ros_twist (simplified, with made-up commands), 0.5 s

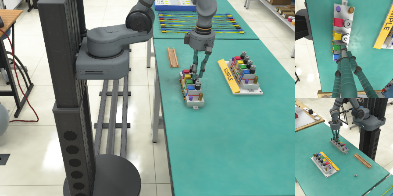R 452 12 102, 0 0 -100, 66 75 0, 21. Base. Camera 165 -1079 759, 5 81 -58, 100 -5 3

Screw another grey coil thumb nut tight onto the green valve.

twist: {linear: {x: -0.002, y: 0.001, z: 0.000}, angular: {x: 0.00, y: -0.01, z: -1.91}}
gripper: {position: 0.017}
cmd_vel: {linear: {x: 0.000, y: 0.000}, angular: {z: 0.000}}
